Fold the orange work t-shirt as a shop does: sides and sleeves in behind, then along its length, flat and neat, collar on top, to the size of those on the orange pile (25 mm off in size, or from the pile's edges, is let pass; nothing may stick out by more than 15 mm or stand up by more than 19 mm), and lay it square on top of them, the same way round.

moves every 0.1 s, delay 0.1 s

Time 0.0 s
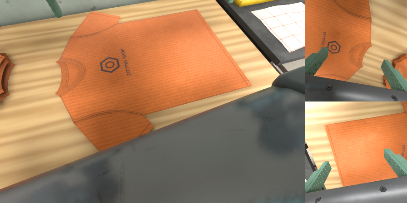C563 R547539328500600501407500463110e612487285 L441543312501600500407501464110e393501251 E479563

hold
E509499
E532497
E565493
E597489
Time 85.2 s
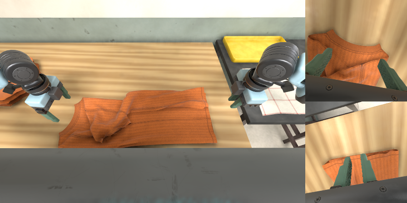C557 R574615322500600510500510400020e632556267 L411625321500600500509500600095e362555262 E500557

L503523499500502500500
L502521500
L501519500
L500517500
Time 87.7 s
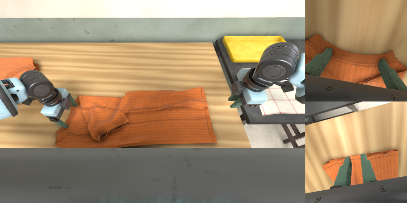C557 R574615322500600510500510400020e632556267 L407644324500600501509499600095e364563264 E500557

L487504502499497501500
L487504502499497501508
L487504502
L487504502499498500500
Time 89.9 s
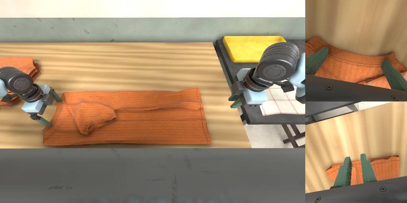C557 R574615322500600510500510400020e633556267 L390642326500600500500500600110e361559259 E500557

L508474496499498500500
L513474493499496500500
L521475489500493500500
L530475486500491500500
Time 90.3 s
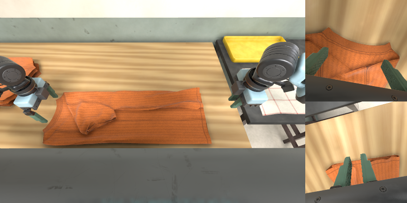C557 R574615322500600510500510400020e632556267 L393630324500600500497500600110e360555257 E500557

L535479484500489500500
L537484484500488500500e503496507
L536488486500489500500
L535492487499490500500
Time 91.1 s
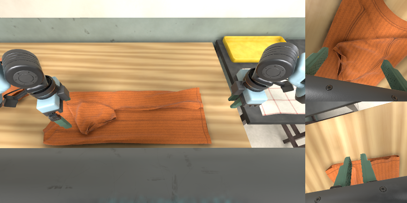C557 R574615322500600510500510400020e632556267 L423618312499600500465500594110e363555264 E500557

L522499493500493500500
L516500496500495500500
L508501498
hold
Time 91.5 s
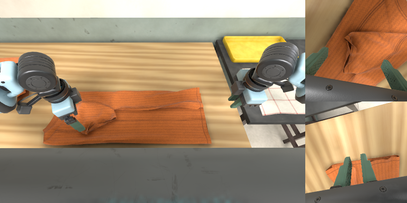C557 R574615322500600510500510400020e632556267 L433617309500600500455500589110e366557270 E500557

hold
hold
B501498502
B505491509
B510483517
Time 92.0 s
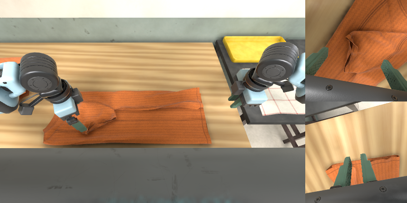C557 R574615322500600510500510400020e633556267 L434617309500600500455500589110e367558270 E500557

R502501502500500501500 B514477524
B517474527
R501501500 B516474526
B513478522
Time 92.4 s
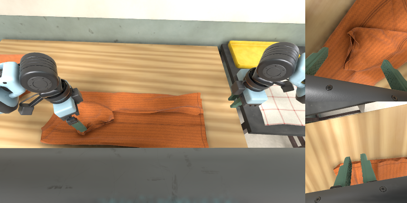C557 R573615322500599510500510401020e632556267 L433617309500600500455500589110e366557270 E500557

B509485515
hold
hold
hold
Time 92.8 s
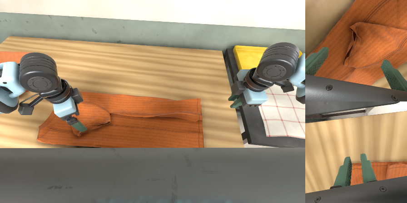C557 R573615322499600510500510400020e632556266 L433617309500600500455500589110e366557269 E500557

hold
hold
hold
hold
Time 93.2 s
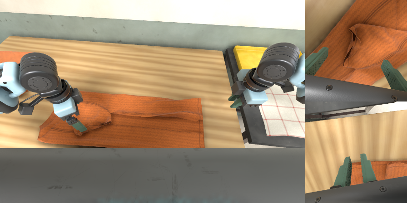C557 R574615322500599510500510401020e633556267 L434617309500600500455500589110e367557270 E500557

hold
R499500501500497500540 L506500498500499500460
R499500502499495500540 L512500497500497500460
R498500502499492499538 L518500496500495500460
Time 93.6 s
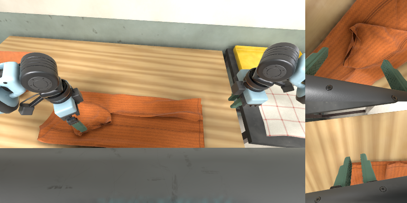C557 R574615322500599510502510401024e633556267 L435617309500600500454500589109e367558270 E500557

R496500503499490499500 L522500495500494500468
R495501503499488499500 L526500494500493500500
R495501504499486499500 L530501493500492500500
R494501504498485499500 L535501491500491500500
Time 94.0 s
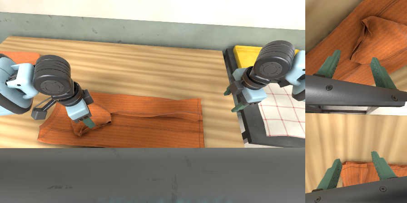C557 R572615323500600508517508402062e631556269 L444617307500600500446500584062e372560277 E500557

R493502505498484499500 L538500490500490500500
R492502505499483499500 L539500491500490500500e530507525
R491502504499483499500 L538501492500490500500
R492502504498484499500 L537501492500490500500
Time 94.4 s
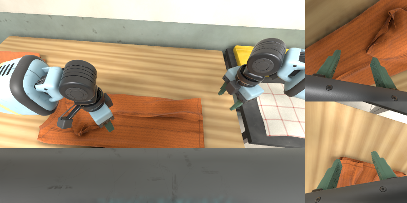C557 R569616325500600506541505409062e628557273 L460618302500600500434500576062e384565287 E500557

R492503504498484499500 L537502491500490500500
R491503503499485499500 L537502492500491500500
R490504503499485500500 L536502492500491500500
R491504503499485500500 L535502492500490500500
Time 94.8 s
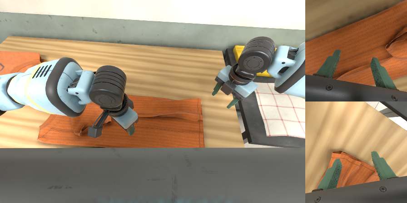C557 R565617327500600503562502421062e625558277 L477618299500600500424500565062e400569296 E500557

R490504503499486500500 L535502492501490499500
R490504503499487500500e492499509 L534502493501491499500e534505509
R490505503499487500500 L534502493500491500500e535503508
R490504503500487500500 L534502493500491500500
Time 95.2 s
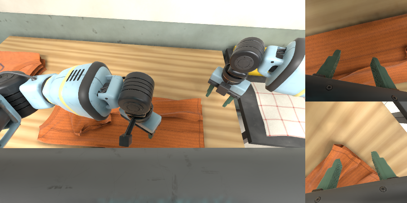C557 R561619328500600501577501436062e622559281 L492619295500600500415500553062e415572300 E500557

R489505503500487500500 L533502493500491500500
R489506502499487500500 L533503493500491499500
R489506502499487500500 L533503494500491499500
R489505502500488500500 L531504494501492500500
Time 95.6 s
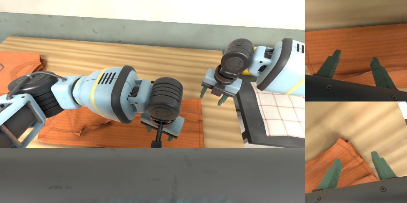C557 R556621330500600500589500454062e618560284 L507620292500600500408500540062e431575302 E500557

R489506501500489500500 L531504494501492500500
R489507501500490500500 L530504494500492499500
R489507501500490500500 L528504495500492499500
R490509501500491500500 L525506496500492500500
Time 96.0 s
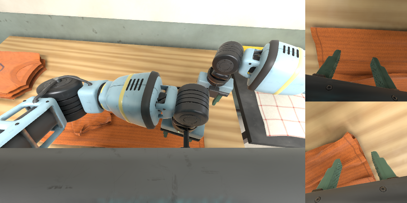C557 R551624330500600500595500470062e614561287 L521622289500600500404500528062e445577300 E500557

R490510501500492500500 L523509496500493500500
R491510501500493500500 L520513497500495499500
R492510501500495500500 L517516497501496499500e515504494
R492510500500496500500 L514516498501496500500e513503495
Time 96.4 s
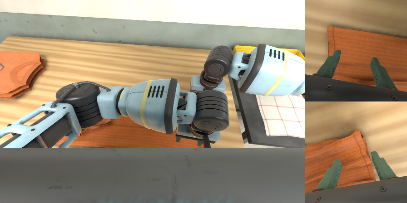C557 R547628331500600500598500482062e611563289 L531626287500600499402500518062e455579297 E500557

R494508500501496500500 L512515498500496500500
R495506500501497500500 L510513498500497499500
R496504500500498501500 L508509499500498500500
R498503500 L504505500500499500500
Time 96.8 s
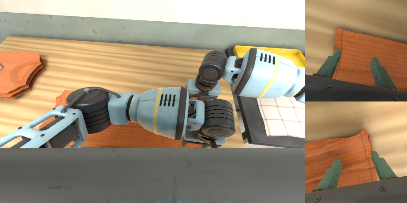C557 R544631331500600500599500488062e608565290 L537632286500600500401500512062e460581295 E500557

R499501500500499500500
hold
hold
R500506500 L502506500
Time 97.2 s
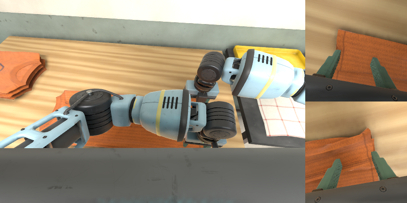C557 R543632331500600500599500489062e608566291 L538634286500600500401500511062e461582294 E500557

R499512500 L503512500
R499514500 L503514499
R500513501 L501513500
R500512500 L500512500
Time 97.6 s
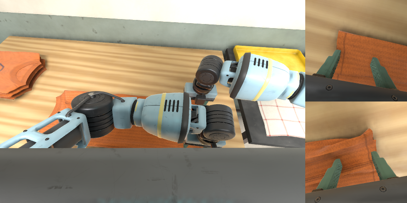C557 R543636331500600500599500489062e607568290 L539638286500600500401500511062e462584293 E500557

R500510500 L500510500
R500507500 L500508500
R500505500 L500506500
hold
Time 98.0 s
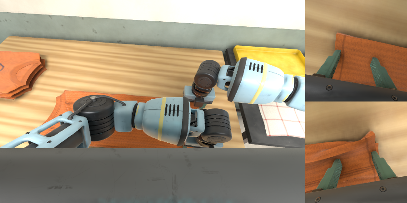C557 R543641331500600500599500489062e606570290 L539642286500600500401500511062e462585292 E500557

R499501500
hold
hold
hold
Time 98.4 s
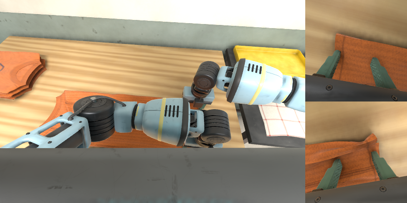C557 R543641331500600500599500489062e606570290 L539643286500600500401500511062e462586292 E500557

R501502500 L500503500
R501503500 L500504500
hold
R500501500
hold
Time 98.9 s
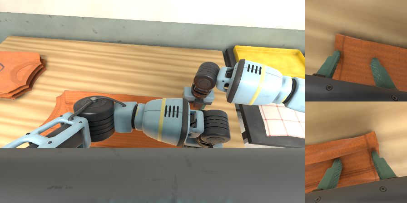C557 R543642331500600500599500489062e606570290 L539643286501600500401501511062e462586292 E500557

hold
R500502500e499497501
R500504500
hold
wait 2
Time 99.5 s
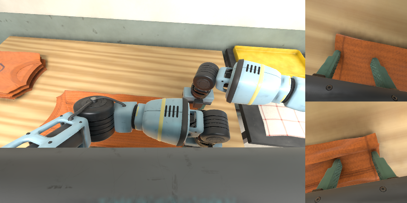C557 R543643331500600500599500489062e606570291 L539643286501600500401501511062e462586292 E500557

hold
R499503500500500500496 L499503500500500501495
R498503500500500500490 L498503501500500501490
R498503500 L497503501500500501490
R499503500500500500497 L496503501500500501497
R498503500 L496503501
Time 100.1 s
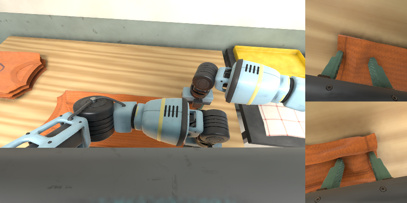C557 R542643331500600500599500489052e605570291 L539643286500600500401501511052e461586292 E500557

R497503500500500500496 L496503501500500501492
R497503501 L496503501
R498503501499500500496 L496503501500499501490
R497503500 L496503501
